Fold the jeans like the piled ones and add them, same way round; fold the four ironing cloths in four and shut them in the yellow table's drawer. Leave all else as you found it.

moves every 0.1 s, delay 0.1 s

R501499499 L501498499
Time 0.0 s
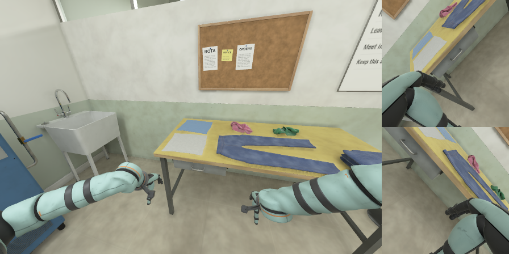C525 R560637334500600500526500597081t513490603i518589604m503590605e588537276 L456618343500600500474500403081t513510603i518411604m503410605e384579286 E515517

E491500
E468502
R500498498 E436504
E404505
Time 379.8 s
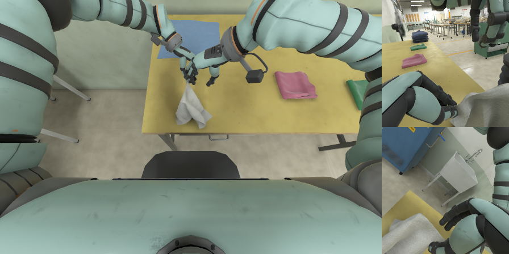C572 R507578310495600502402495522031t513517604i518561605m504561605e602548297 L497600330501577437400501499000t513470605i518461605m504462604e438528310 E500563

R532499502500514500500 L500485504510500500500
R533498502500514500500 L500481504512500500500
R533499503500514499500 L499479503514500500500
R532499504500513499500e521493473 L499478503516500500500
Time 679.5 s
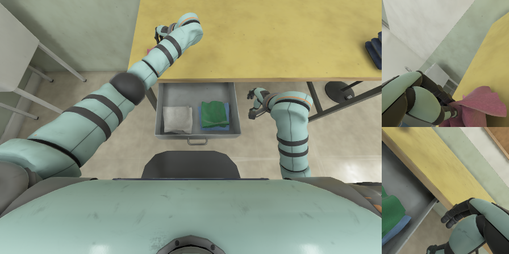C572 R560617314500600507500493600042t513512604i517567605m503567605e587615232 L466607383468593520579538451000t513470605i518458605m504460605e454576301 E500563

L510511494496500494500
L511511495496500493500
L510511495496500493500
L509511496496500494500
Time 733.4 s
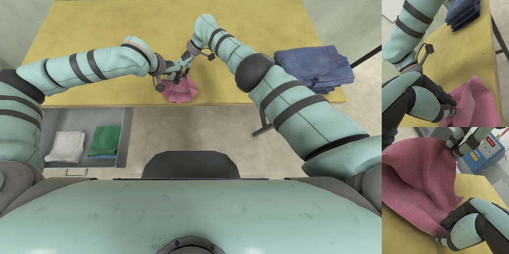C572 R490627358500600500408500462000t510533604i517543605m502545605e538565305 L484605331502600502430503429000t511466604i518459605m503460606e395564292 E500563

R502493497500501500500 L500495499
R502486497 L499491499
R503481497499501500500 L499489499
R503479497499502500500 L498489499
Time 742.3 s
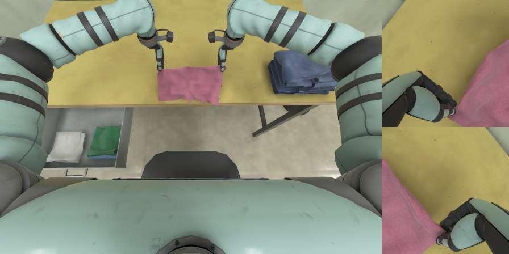C572 R529607350500590456500544590000t508533604i517540604m502546605e590553303 L467607351500590456501456410000t511465604i519459605m503460606e407554302 E500563

R500511517 L500511516
R500511516 L500512516
R500512515500500500500 L500512516
R500512515 L500511515
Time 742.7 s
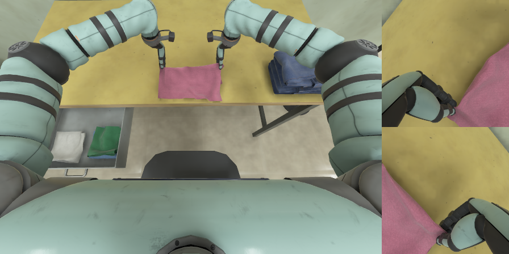C572 R529613359500590456500544590000t508533604i517540604m502546605e584557305 L467613359500590456501456410000t511465604i519459605m503460606e413557304 E500563

R500511515 L500511515
R500511514502500500500 L500511514
R500511513 L500511513502500500500
R500511512502500500500 L500511513
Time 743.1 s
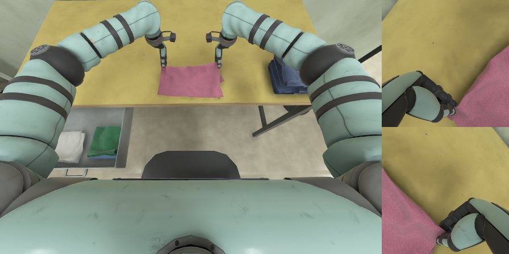C572 R529619366500590456500544590000t508533604i517540604m502546605e578560306 L467619366500590456501456410000t511465604i519459605m503460606e420561305 E500563

R500511512503500500500 L500511512502500500500
R500510510 L500510510503500500500
R500506505502500500500 L500505505
L500500500
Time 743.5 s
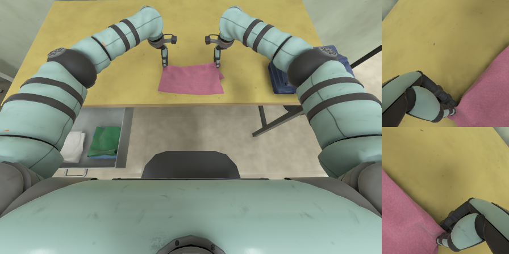C572 R529624371500591458500542591000t508533604i517540604m502546605e572563307 L467624371500591459500459409000t511465604i519459605m503460606e426563306 E500563

hold
hold
Lt506467481
Rt508524489i499491495m502493496 Lt505477488i497514492m501505495
R500497498t506503498i500507500m501505499 L500498498t502498498i499496499m501491499
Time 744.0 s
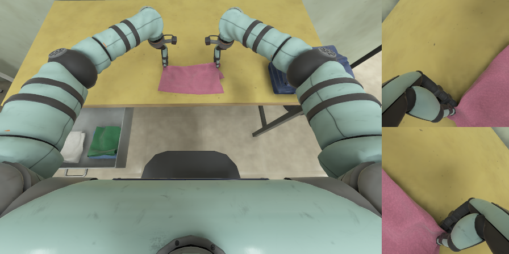C572 R529624371500591459500541591000t508533604i517540604m502546605e572563307 L467624372500591459500459409000t511465604i519459605m503460606e426563306 E500563

R500497498t505488501i501517502m501512500 Lt502514500i499483500m500484500
Rt506485501i502519502m501513500 Lt502518501i499482500m501486500
Rt504484501i502516501m501511501 Lt502519501i499483500m501486500
Rt501492500i501507500m501504500 Lt500509501i500493500m500493500
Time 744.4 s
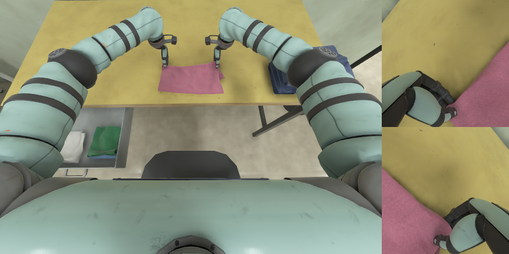C572 R529624371500591459500541591016t512526604i517554605m503556605e572563307 L467624372500591459500459409014t512473604i518447605m503447605e426563306 E500563

Rt500498500i500501500m500501500 Lt500502500
Li500501500
hold
R500498498 L500497498
R500497498
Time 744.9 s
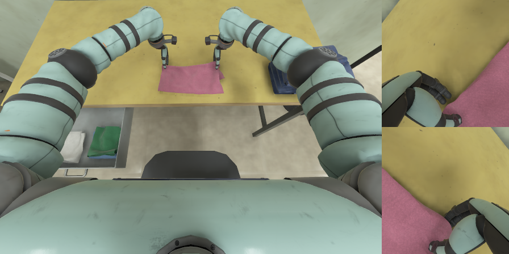C572 R529624371500591459500541591029t513519605i518560606m503560605e572563307 L467624372500591459500459409029t513481604i518440605m503440605e426563306 E500563

L500497498
R500497498
hold
L500497497
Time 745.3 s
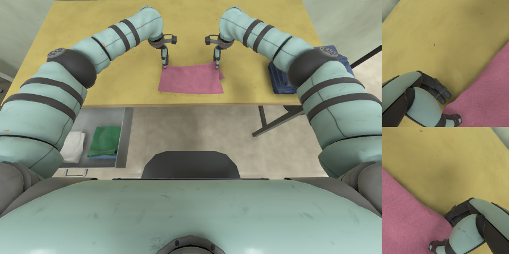C572 R529624371500591459500541591028t513519605i518560606m503560605e572563307 L467624371500591459500459409029t513481604i518440605m503440605e426563306 E500563

L500497498
R500497504 L499498504
R500497512 L500498510
R500497517 L500497512
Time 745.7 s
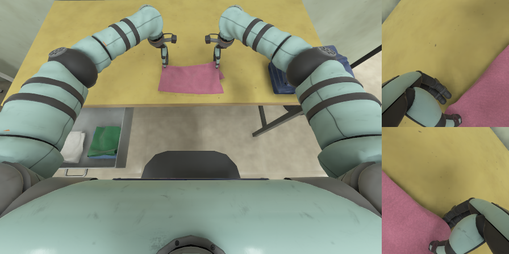C572 R529623373500591459500541591028t513519605i518560606m503560605e571563307 L467624373500591459501459409029t513481604i518440605m503440605e426563306 E500563

R500496517 L500495513
R500490512 L500490510
R500485507 L500485506
R500479502 L500479502
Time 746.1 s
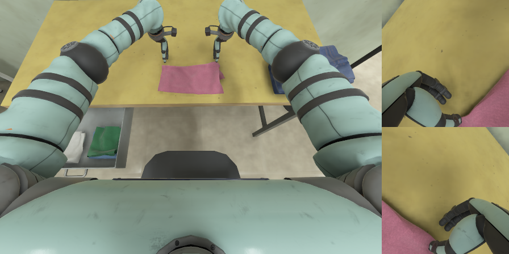C572 R529621380500591459500541591028t513519605i518560606m503560605e561560309 L467621378500591459500459409029t513481604i518440605m503440605e435561308 E500563

R501477499 L500477499
R501484497 L500484497
hold
hold
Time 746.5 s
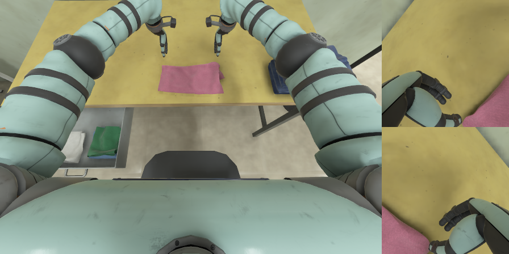C572 R529614381500591459500541591028t513519605i518560606m503560605e561557310 L467614379500591459500459409029t513481604i518440605m503440605e434557309 E500563

hold
R502495488504500500500t500497500i500503500m500502500 L497495489505500500500t500503500i500497500m500497500
R504492476509500500500 L495492479509500500500
R505491468511500500500m500502500 L494492471511500500500
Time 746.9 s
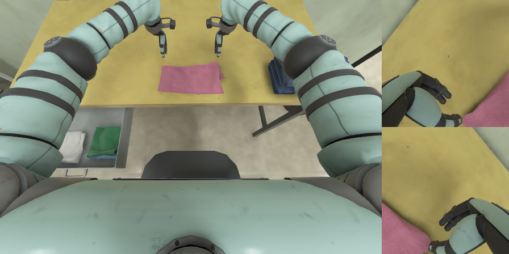C572 R530614377500593463500537593030t513518605i518561606m503561605e566557308 L466614376500593464501464407031t513482604i518439605m503439605e429558307 E500563

R505492465511500500500 L494493468511500500500
R505495463511500500500 L494495466511500500500
R505498462511500501500 L495498466511500500500
R504499461510500501500 L497499465510500499500
